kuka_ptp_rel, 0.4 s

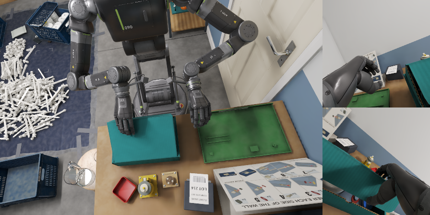R joints 43 23 -53 119 3 -95 57, 490 -76 1019, 30 -1 -95, 95 -4 30, 80, tips 15 1 125, 21 95 126, 4 96 125, -12 93 121, -27 92 108. L joints 47 53 -71 121 -20 -66 102, 528 195 1030, 69 -13 -71, -72 -22 -66, 25, tips 15 -26 124, 21 -67 126, 4 -66 125, -12 -67 121, -27 -69 109. Torso joints 373. Base. Camera 790 110 1776, -43 -6 -90, 10 99 -11

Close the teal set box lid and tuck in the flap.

R: PTP_REL {A1 -0.12, A2 0.03, A3 -0.07, A4 -0.03, A5 -0.10, A6 0.12, A7 0.06}
R: GRIP(63.2)
R: SET_thumb({thumb_x 0.1, thumb_y -1.0, thumb_z -0.5})
R: SET_index({index_x 0.0, index_y -1.0, index_z -0.3})
R: SET_middle({middle_x -0.4, middle_y -1.0, middle_z -0.1})
R: SET_little({little_x 0.1, little_y -1.0, little_z 0.7})
L: PTP_REL {A1 7.31, A2 -0.83, A3 -3.08, A4 -4.80, A5 6.60, A6 5.51, A7 -13.79}
SET_torso({t1 1.0})
